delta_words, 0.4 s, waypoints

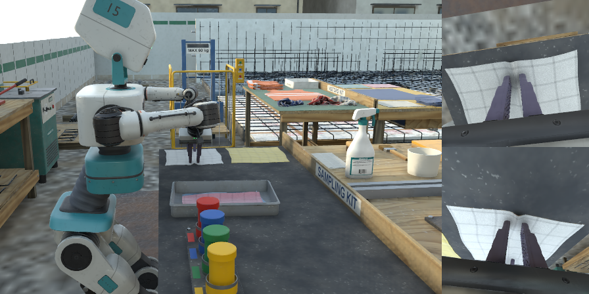R -112 540 1935, -7 85 53, -99 0 -12, 21. L -136 544 2130, 0 100 0, 99 0 13, 17. Base. Camera 558, 0 24 97, 100 0 0

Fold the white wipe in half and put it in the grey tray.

R right 1 down 5 tipaway 0 close 9 L down 3 away 1 tipaway 0 close 6 B500500500
